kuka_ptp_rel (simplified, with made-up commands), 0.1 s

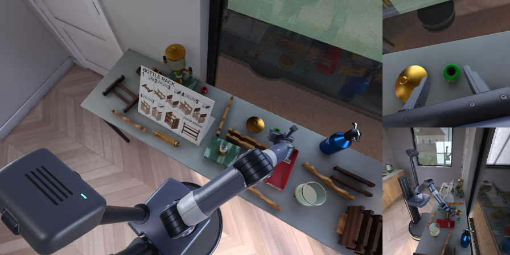R joints 16 59 71 -115 -29 -91, 717 -86 885, 64 27 -72, 37 -93 -2, 66. Torso joints 518. Base. Camera 138 -47 1934, 25 29 -92, 68 -73 -4

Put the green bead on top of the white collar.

PTP_REL {A1 -0.13, A2 1.10, A3 -0.82, A4 1.12, A5 0.21, A6 -0.81}
